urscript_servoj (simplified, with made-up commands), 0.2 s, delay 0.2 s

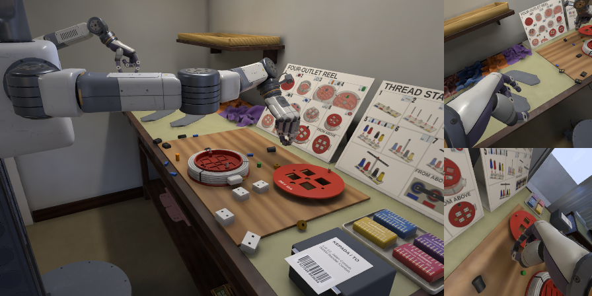R joints 89 27 -88 55 54 -104 110, 696 -339 888, 0 -1 -100, 5 -100 1, 3, tips 15 34 124, 15 61 125, 7 44 67, -10 40 59, -21 39 54. L joints 69 96 -49 116 114 -68 16, 422 360 1030, -10 -36 -93, -97 23 2, 27, tips 15 -14 124, 21 -77 125, 6 -34 76, -9 -32 67, -20 -34 61. Torso joints 588. Base. Camera 69 -959 1225, 49 78 -39, 85 -53 0
right: servoj([1.5478, 0.4784, -1.5410, 0.9542, 0.9343, -1.8220, 1.9147])
right: rq_move(247)
right: set_thumb([0.015, 0.034, 0.124])
right: set_index([0.015, 0.061, 0.125])
right: set_middle([0.007, 0.044, 0.067])
right: set_ring([-0.010, 0.040, 0.059])
right: set_little([-0.021, 0.039, 0.054])
left: servoj([1.2073, 1.6790, -0.8521, 2.0236, 1.9897, -1.1841, 0.2798])
left: rq_move(183)
left: set_thumb([0.015, -0.014, 0.124])
left: set_index([0.021, -0.077, 0.125])
left: set_middle([0.006, -0.034, 0.076])
left: set_ring([-0.009, -0.032, 0.067])
left: set_little([-0.020, -0.034, 0.061])
set_torso([0.588])
set_base([0.000, 0.000, 0.0000])

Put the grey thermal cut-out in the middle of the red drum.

right: servoj([1.6368, 0.6715, -1.6699, 1.4729, 1.1563, -1.9727, 2.2989])
right: rq_move(255)
right: set_thumb([0.016, 0.042, 0.121])
right: set_index([0.017, 0.053, 0.123])
right: set_middle([0.007, 0.044, 0.063])
right: set_ring([-0.010, 0.041, 0.057])
right: set_little([-0.021, 0.040, 0.052])
left: servoj([1.2166, 1.6782, -0.8589, 2.0237, 1.9886, -1.1870, 0.2810])
left: rq_move(184)
left: set_middle([0.006, -0.034, 0.077])
left: set_little([-0.019, -0.034, 0.062])
set_base([0.000, 0.000, -0.0003])
